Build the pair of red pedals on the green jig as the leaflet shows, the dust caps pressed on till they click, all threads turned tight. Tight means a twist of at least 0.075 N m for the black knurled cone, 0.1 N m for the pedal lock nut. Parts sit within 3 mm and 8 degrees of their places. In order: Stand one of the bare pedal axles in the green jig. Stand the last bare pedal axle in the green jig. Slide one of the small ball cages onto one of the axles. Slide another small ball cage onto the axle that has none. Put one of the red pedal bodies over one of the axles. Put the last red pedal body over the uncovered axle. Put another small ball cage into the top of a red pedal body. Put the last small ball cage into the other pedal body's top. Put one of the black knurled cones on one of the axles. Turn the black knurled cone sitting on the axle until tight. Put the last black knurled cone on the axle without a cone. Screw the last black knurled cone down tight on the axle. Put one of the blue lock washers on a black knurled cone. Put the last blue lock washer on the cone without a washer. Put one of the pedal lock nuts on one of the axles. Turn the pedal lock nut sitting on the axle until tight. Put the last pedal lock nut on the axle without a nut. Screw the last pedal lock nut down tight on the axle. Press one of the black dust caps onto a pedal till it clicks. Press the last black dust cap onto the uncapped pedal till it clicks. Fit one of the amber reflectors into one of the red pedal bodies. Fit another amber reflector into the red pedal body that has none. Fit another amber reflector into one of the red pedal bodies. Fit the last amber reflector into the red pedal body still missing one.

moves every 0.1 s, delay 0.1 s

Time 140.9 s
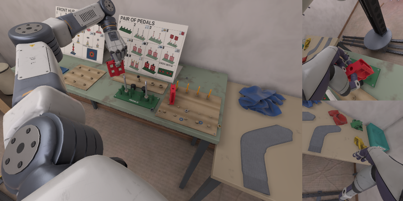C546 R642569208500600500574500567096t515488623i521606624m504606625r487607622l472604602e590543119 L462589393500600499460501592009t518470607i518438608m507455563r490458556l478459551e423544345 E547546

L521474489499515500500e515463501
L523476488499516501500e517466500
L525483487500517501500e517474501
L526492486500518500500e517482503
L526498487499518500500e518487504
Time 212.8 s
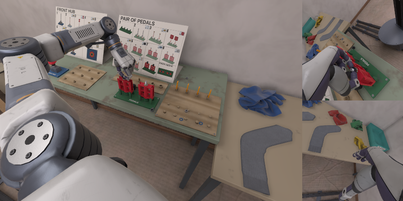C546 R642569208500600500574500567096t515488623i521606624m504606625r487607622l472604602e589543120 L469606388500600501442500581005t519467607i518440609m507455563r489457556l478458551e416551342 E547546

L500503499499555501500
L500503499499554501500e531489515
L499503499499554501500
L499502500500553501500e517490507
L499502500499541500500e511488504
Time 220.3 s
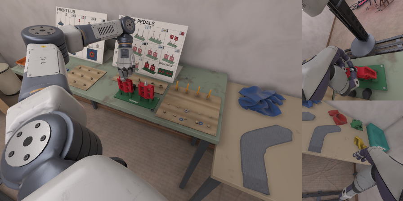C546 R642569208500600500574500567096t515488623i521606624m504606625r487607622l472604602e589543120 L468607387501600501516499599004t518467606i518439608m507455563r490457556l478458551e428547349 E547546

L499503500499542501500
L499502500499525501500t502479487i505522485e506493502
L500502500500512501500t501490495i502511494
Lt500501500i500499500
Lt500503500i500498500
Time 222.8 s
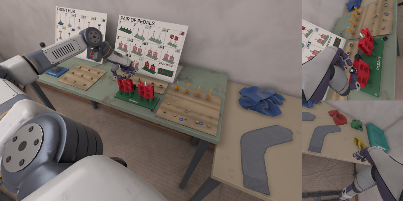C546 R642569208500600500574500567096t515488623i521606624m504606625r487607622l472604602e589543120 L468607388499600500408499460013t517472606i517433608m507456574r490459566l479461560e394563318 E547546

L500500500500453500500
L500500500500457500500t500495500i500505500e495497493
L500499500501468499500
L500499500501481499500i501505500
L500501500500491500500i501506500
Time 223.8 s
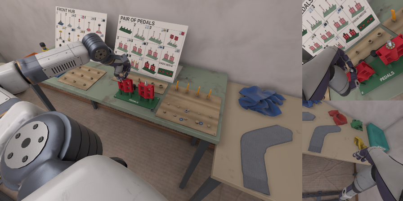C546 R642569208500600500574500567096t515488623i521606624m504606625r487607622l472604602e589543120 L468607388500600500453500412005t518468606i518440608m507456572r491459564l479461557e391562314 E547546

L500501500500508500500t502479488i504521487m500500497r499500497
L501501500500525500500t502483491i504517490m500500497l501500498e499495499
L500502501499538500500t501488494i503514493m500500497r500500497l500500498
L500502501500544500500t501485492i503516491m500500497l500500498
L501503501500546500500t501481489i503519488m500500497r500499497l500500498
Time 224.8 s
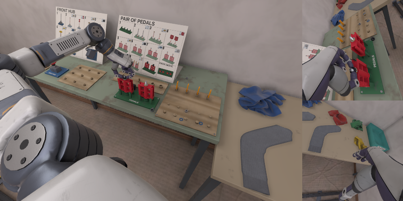C546 R642569208500600500574500567096t515488623i521606624m504606625r487607622l472604602e589543120 L469607388500600500406500535005t518467606i518440608m507455563r490458557l478459552e403557330 E547546

L501503500499550500500
L500503499500551500500
L500503499500549500500
L500502499499537501500
L500502500499522501500
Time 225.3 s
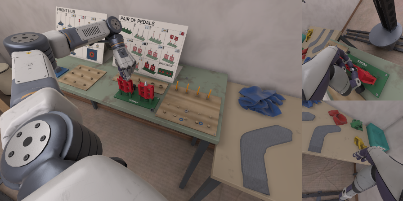C546 R642570208500600500574500567096t515488623i521606624m504606625r487607622l472604602e589543120 L469607387500600500454500589005t523467606i518440609m507455563r490458556l478458551e419550344 E547546

L499502500499510500500
L499502499500504500500
hold
hold
L499503499499514500500t496476485r500499499
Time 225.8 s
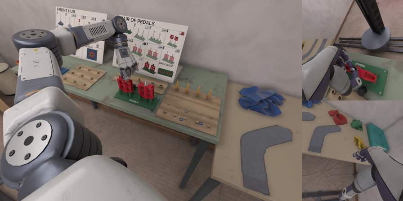C546 R642569208500600500574500567096t515488623i521606624m504606625r487607622l472604602e589543120 L469607387500600500464500593004t524467606i518440608m507455563r490458556l478458551e421550345 E547546

L499503499499525500500e517494509
L499502500500520501500
L500502500500509501500
hold
L499503500
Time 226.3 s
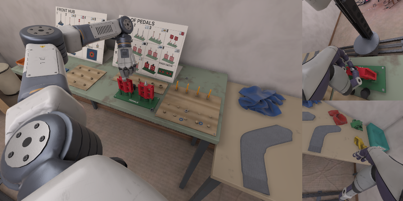C546 R642569208500600500574500567096t515488623i521606624m504606625r487607622l472604602e589543120 L469607387500600500486500599004t524466606i518440609m507455563r490457556l478458551e425548347 E547546

L499503500500503500500t494477484i506524481
L499503500500514500500
L499503500500524500500
L500503500499520500500
hold
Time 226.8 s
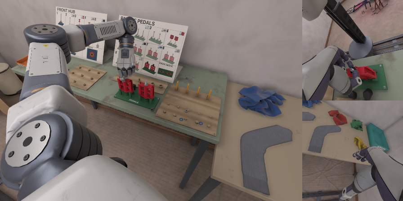C546 R642569208500600500574500567096t515488623i521606624m504606625r487607622l472604602e589543120 L468607387500600500509500600004t524466606i518440609m507455563r490457556l478458551e428548349 E547546

hold
L500503500500501500500
Lt493477484i506525480
Lt497482489i505520486
Lt497494497i501508496
Lt500501500i500499500
Lt500503500i499497500
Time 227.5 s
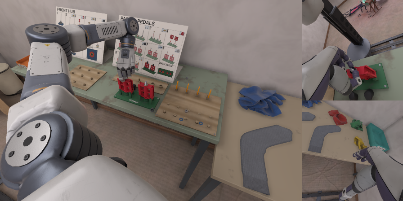C546 R642569208500600500574500567096t515488623i521606624m504606625r487607622l472604602e589543120 L468607387500600500510500599004t525466606i518440608m507455563r490457556l478458551e428548349 E547546

Lt500505500i499494500
Lt497508502i499492499m500501505r500502504l501502502
Lt495505500i500495499m500501506r500501504l501502505
L500499500t494502500i500498500m500500506r500502507l500501504
Lt496499499i500501500m499500506r500500504l500501503
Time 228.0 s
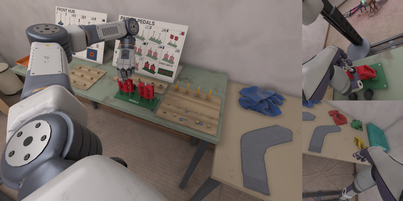C546 R642569208500600500574500567096t515488623i521606624m504606625r487607622l472604602e589543120 L468608387500600500510500599015t521474607i517432608m507456568r490458559l479460554e428548349 E547546

Lm499500505l500500502
Lt499499500m500501504r500500502
Lm500500502r500500502l501500502
Lr500500502
L501498500r500500502l500500502
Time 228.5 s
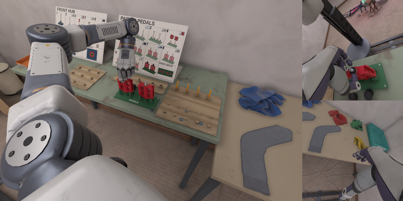C546 R642569208500600500574500567096t515488623i521606624m504606625r487607622l472604602e589543120 L468607387500600500510500599013t518473606i517433608m506456574r490459564l479461558e428548349 E547546

L502486499500498499500l500500502
L503474497500495498500t499502500i500498500r500501501
L507467494499490495500
L511466491498486493500
L512467490498483492500
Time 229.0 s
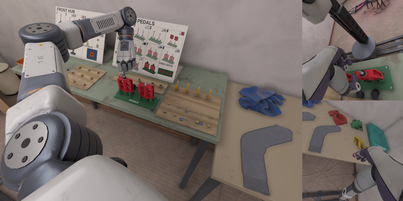C546 R642569208500600500574500567096t515488623i521606624m504606625r487607622l472604602e589543120 L472594385506600499497501600015t517474606i517431608m506456574r490460566l478461560e425547347 E547546

L512468489499483491500
L512475489500483491500
L513483489500483491500
L513491489500483491500
L512496489501483491500
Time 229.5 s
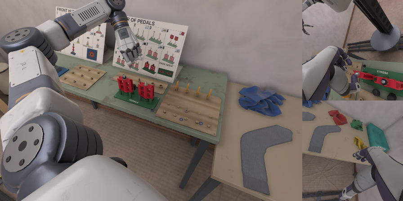C546 R642569208500600500574500567096t515488623i521606624m504606625r487607622l472604602e589543120 L479583379522598503467504594016t517474606i517431608m506456574r490460566l478461560e415549341 E547546

L512501489502483491500
L512504489502483491500
L513512488503482491500e478518479
L514519487503482492500e477520476
L514527487504482492500e478519475
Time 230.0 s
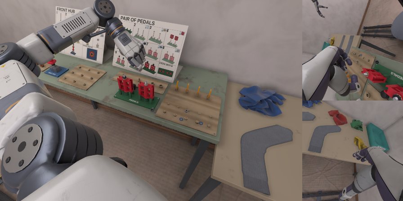C546 R642569208500600500574500567096t515488623i521606624m504606625r487607622l472604602e590543120 L487587373534592518437508577016t517474606i517431608m506456574r490460566l478461560e403557331 E547546

L513532488505483492500e480519474
L513537488505482492500
L514536488505482493500
L514537487506482493500
L514537487507482494500
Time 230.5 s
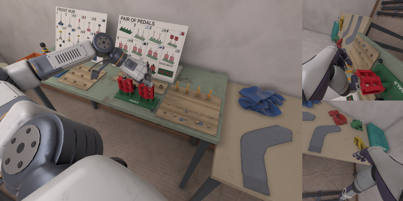C546 R642570208500600500574500567096t515488623i521606624m504606625r487607622l472604602e589543119 L494605368536586536418511556016t517474606i517431608m506456574r490460566l478461560e394565318 E547546

L514536487507482494500
L514535488507483495500
L511529490506486496500e498493499
L509522492505489497500e500497502
L507518493504491497500e501507500
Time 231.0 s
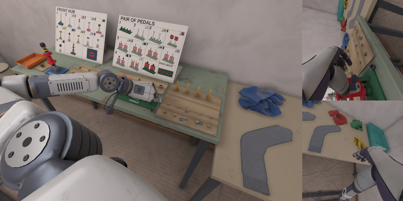C546 R642569208500600500574500567096t515488623i521606624m504606625r487607622l472604602e589543119 L500620363530578555406513532016t517474606i517431608m506456574r490460566l478461560e392563315 E547546

L505511495503495498500
L502504498
hold
hold
L499509500499494501500
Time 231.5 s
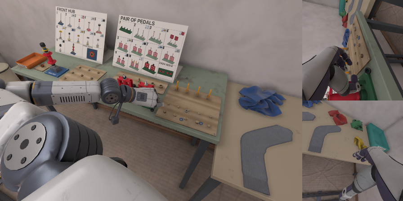C546 R642569208500600500574500567096t515488623i521606624m504606625r487607622l472604602e589543120 L501622361529576558405515528016t517474606i517431608m506456574r490460566l478461560e392566314 E547546

L499517500499489502500e503524495
L500519501499490501500e505512503
L500518501500494501500e506490514
L500515501e506482517
L500511499e505485513
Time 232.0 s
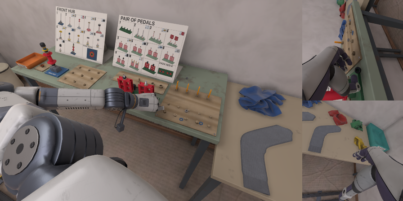C546 R642569208500600500574500567096t515488623i521606624m504606625r487607622l472604602e589543119 L501632362519577561402512516016t517474606i517431608m506456574r490460566l478461560e394567317 E547546

L500505500e503492507
hold
L500500500
Lt501495500i501505500
hold
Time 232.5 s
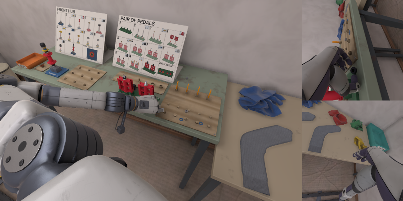C546 R642570208500600500574500567096t515488623i521606624m504606625r487607622l472604602e589543119 L501633362519577561402513515015t517474606i517432608m506456574r490460566l478461560e395566319 E547546

Li500505500
Lt500498500i500505500
Li500505500
Lt500499500i501505500
Lt500497500i501505500
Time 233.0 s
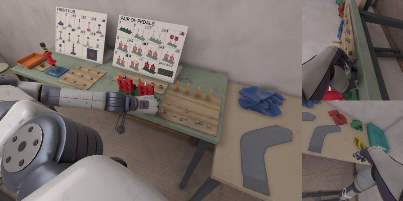C546 R642570208500600500574500567096t515488623i521606624m504606625r487607622l472604602e589543119 L501633362519577561402513515006t518469607i518440608m506456574r490460566l478461560e395566319 E547546

Lt500500499i500501499
Lt500498498i500503498m500500498r500500498l501500498
Lt500497498m500500497r500500497
Lt501496499i501504499m500500497l501500497
Lt500497499i501505498m500500497r500500497
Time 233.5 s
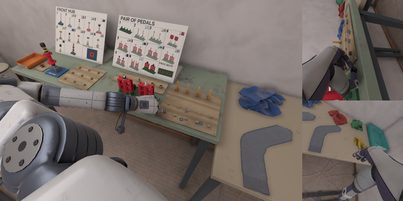C546 R642570208500600500574500567096t515488623i521606624m504606625r487607622l472604602e589543120 L501633362519577561402513515005t518468606i518440608m506456571r490460563l479461558e395566319 E547546

Lm500500497r500500497l500500498
Lm500500497l500500498
Lm500500497r500500497l500500498
hold
L500498501m500500497r500499498l500499498
L501495501
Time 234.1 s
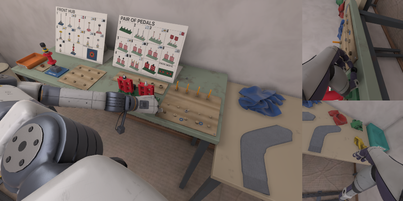C546 R642570208500600500574500567096t515488623i521606624m504606625r487607622l472604602e589543120 L501633362519577561402513515005t518468606i518440608m506456566r490460559l479460554e395565319 E547546

L501492501e501492503
L501491501m500499499r500499499l500499499e500488504
Le501493503
L501498500
hold
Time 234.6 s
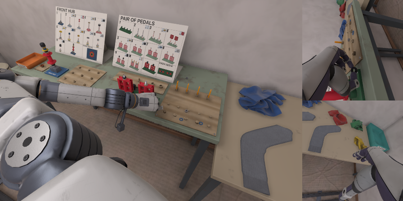C546 R642569208500600500574500567096t515488623i521606624m504606625r487607622l472604602e589543120 L501629362519577561402513515005t518468607i518440608m506455564r490459558l478459552e395562320 E547546

hold
L499492501499500500500
L499482502498500500500
L499471503496501501500e496481498
L498465505495501502500e496480497
Re500501500 L497462507494502503500e497479497
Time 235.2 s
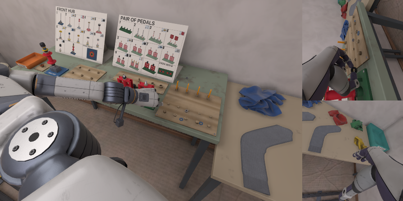C546 R642570208500600500574500567096t515488623i521606624m504606625r487607622l472604602e589543119 L500619363519580557402512516005t518468607i518440608m506455564r490458558l478459552e394555319 E547546

Re500503500 L497461507493502503500e499480499
L498462508491502503500e500489499
L497466512488502504500e503496504
L496473514485503505500
L495482515483504506500
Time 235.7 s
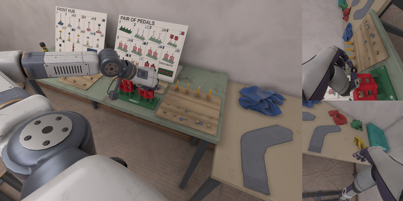C546 R642569208500600500574500567096t515488623i521606624m504606625r487607622l472604602e589543120 L499602368515589542402508518005t518468607i518440608m506455564r490458558l478459552e395549321 E547546

L495488516483504506500
L495492516483503507500
L495494516483503507500
L495497516483503508500
L495499515484502507500
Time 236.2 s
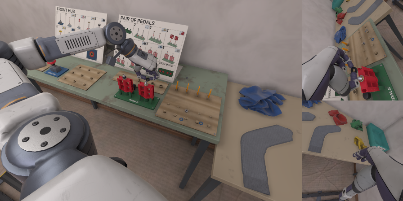C546 R642569208500600500574500567096t515488623i521606624m504606625r487607622l472604602e590543120 L495597375504600509403502523005t518468607i518440608m506455564r490458558l478459552e405551332 E547546

L497500510490501505500
hold
hold
hold
L499508499500500500500
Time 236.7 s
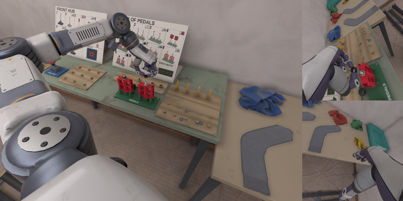C546 R642569208500600500574500567096t515488623i521606624m504606625r487607622l472604602e590543120 L494597378500600500403500524005t518468607i518440608m506455564r490458558l478459552e409552336 E547546

L499515499
L499515499
L500510499
L500507499
L500506500
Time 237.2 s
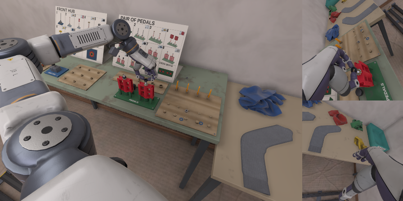C546 R642569208500600500574500567096t515488623i521606624m504606625r487607622l472604602e590543120 L494602377500600500403500524005t518468607i518440608m506455564r490458558l478459552e408552335 E547546

L500507501
L500508501
L500506500
hold
hold
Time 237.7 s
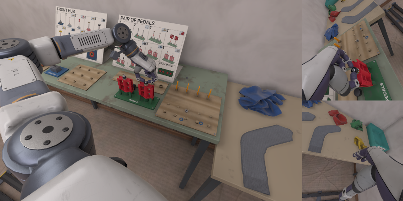C546 R642569208500600500574500567096t515488623i521606624m504606625r487607622l472604602e590543120 L494605377500600500403500524005t518468606i518440608m506455564r490458558l478459552e408552336 E547546

hold
Lt500498499i500504498r500499500
Lt500499500i500501500r500499500
Lt500501500i500499500r500501500
Lt500504500i500497500r500501500
Lt500506501i500495500
Lt499507501i499493500m500501504r500500503l501502502
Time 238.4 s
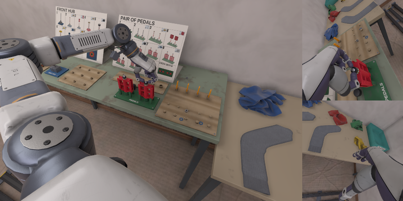C546 R642569208500600500574500567096t515488623i521606624m504606625r487607622l472604602e589543119 L494606377500600500403500524011t518472606i518436608m506455564r490459558l478459552e408552336 E547546

Lt500502500i499496500m500501507r500500504l501502503
Lm500501507r500501503l500501502
L500499500500497500500m500500506r500500502l500500502
L499500500500480500500r500500502l500500502
L499501500500461500500
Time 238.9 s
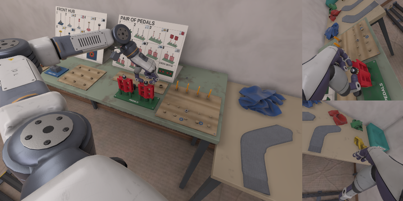C546 R642569208500600500574500567096t515488623i521606624m504606625r487607622l472604602e589543119 L494606377500600500401500512013t518473606i517433608m506456573r491459562l479461556e406552334 E547546

L498500499500455500500m500500501r499500502l500500502
L499498499500458500500r499500502l500500502
L500499500500460500500
L500501500500460500500r500500502l500500502e495501496
L500500500500461500500l501500501
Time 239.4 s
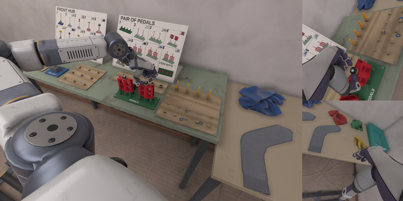C546 R642569208500600500574500567096t515488623i521606624m504606625r487607622l472604602e589543120 L493606377499600499424499435013t518473606i517433608m506457574r490459565l478461559e400549327 E547546

L500499500501459500500
L499500500501456500500
L499500500501452500500
L500501500500449500500
L500501500500446500500
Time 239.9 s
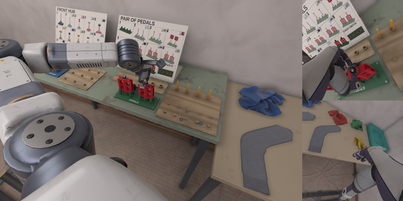C546 R642569208500600500574500567096t515488623i521606624m504606625r487607622l472604602e589543120 L493606377500600500489500401013t518473606i517433608m506457574r490459566l479461559e408552335 E547546

L500501500500444501500
L500500499500445501500
L500500498499456501500e538506523
L500501498499470501500
L500500499499477501500e519498510
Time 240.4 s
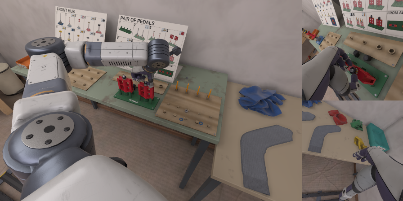C546 R642569208500600500574500567096t515488623i521606624m504606625r487607622l472604602e589543120 L493606376500600500569500428013t518473606i517433608m506457574r490459566l479461559e427556348 E547546

Re500500500 L500501499499479501500e518488508
Re500501500 L500500499500479501500e517479508
L501500499500471500500e521473507
L501500499500459500500e526472508
L500499500500460500500t500495500i501505500e523478506
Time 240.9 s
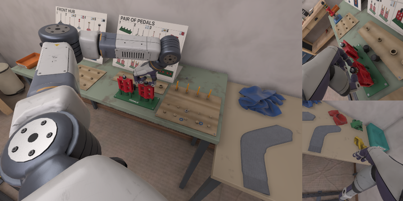C546 R642569208500600500574500567096t515488623i521606624m504606625r487607622l472604602e590544120 L493606376500600500595500467013t518473606i517433608m506457574r490459566l479461559e438546352 E547546

L500500500500473500500
L500501500499487500500i501505500
L499501500499495500500t500498500i500505500
L500500500t500502500i500505500
Lt500494497i501508496m500500499r500500499l500500499
